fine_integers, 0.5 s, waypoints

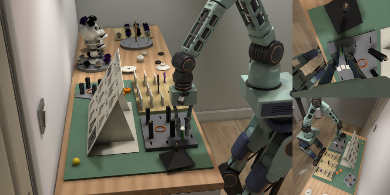R 409 205 68, 1 1 -100, 100 2 1, 18. Base. Camera 637 1653 918, -6 -90 -43, -100 8 -4
40906,20549,6765,-21940,-22458,-270,1798,0,0,0

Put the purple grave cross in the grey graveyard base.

38589,16724,11765,-21889,-22385,-50,1800,-45,26,3
